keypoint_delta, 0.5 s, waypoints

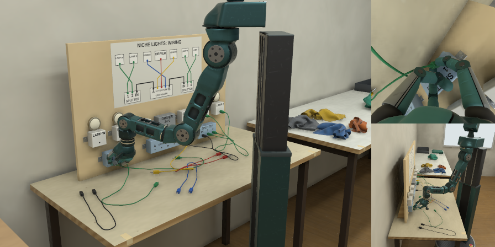R -317 673 1689, -46 74 49, -51 -67 54, 21, tips 0 30 106, 12 7 149, -12 7 149. Base. Camera 735, 0 28 96, 100 1 0

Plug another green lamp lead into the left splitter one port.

R483501517493489507507509492t500500500i483489488m518489488 B500500500
